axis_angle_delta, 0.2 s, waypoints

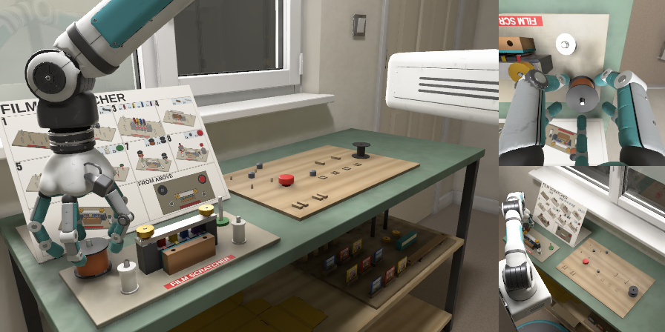R 301 656 825, 0 0 -100, 58 81 0, 73, tips 0 -44 147, 42 -14 147, 26 36 147, -26 36 147, -42 -14 147. Base. Camera -280 626 1103, 88 -37 -29, -39 -92 -2

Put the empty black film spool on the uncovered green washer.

position: 0.0 -0.1 3.9; rotation: -0.96 0.28 -0.01 0.1; gripper: 7.9; thumb: 0.0 -0.3 0.0; index: 0.4 -0.1 0.0; middle: 0.2 0.2 0.0; ring: -0.2 0.3 0.0; little: -0.4 -0.1 0.0
base: 0.0 0.0 0.0
